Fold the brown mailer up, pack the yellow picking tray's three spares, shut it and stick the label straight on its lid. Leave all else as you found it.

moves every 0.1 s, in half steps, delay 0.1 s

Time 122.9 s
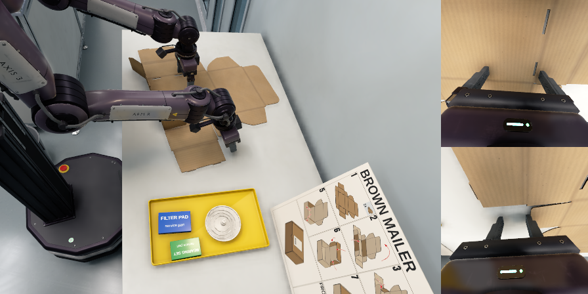C556 R534684376532594509472501596048e434611340 L493686441501600501465500594110e405608436

R488466520498502508500
R486454530498494513500
R483450541499490514500
R477464560498488517500
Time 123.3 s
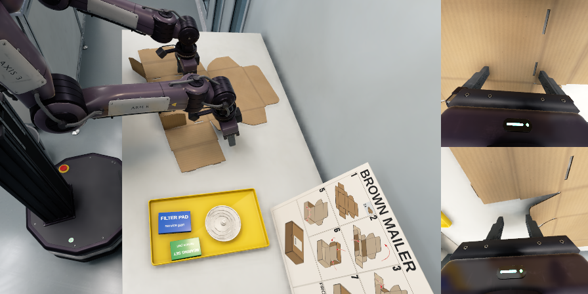C556 R532676379527596507474500596048e436610341 L493686441501600501465500594110e405608436

R473486573494486519500
R470508580492488520500
R474514575492492520500
R477526564492494520500
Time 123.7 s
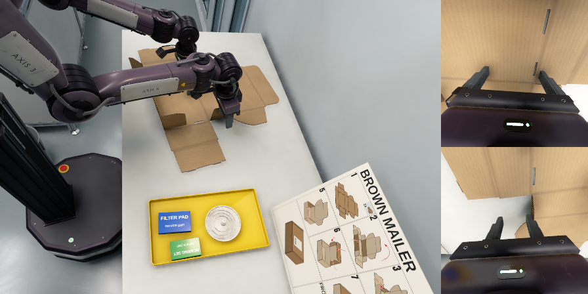C556 R527673395513599504465501594049e444607349 L493686441501600501465500594110e405608436

R480536552493498517500
R485544535497500511500
R490546524499500507500
R495534512
